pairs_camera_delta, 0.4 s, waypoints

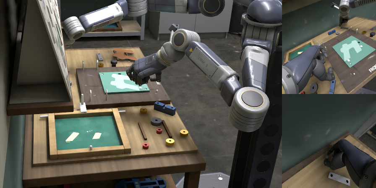R -398 -94 1675, -30 93 22, -66 -37 65, 11, tips 16 29 124, 15 65 126, 7 44 74, -10 40 66, -21 39 60. L 10 -42 1440, -6 65 76, 100 4 5, 24, tips 16 -20 106, 16 -74 107, 7 -44 74, -10 -40 66, -22 -39 60. Base. Camera 727, 5 -89 -46

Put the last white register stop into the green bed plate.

R: position x=+0 y=+1 z=+1 rotation rx=+0.1 ry=+0.1 rz=+0.0 grip=-11 thumb thumb_x=+0 thumb_y=+8 thumb_z=+0 index index_x=+1 index_y=-10 index_z=+0 middle middle_x=+0 middle_y=-1 middle_z=+0 ring ring_x=+0 ring_y=+0 ring_z=+0 little little_x=-1 little_y=+0 little_z=+0 | L: position x=+0 y=+0 z=+0 grip=-1 thumb thumb_x=+0 thumb_y=+0 thumb_z=+0 index index_x=+0 index_y=+1 index_z=+0 middle middle_x=+0 middle_y=+0 middle_z=-1 ring ring_x=+0 ring_y=+0 ring_z=+0 little little_x=+1 little_y=+0 little_z=-1 | base forward=+0 left=+0 turn_left=+0.0
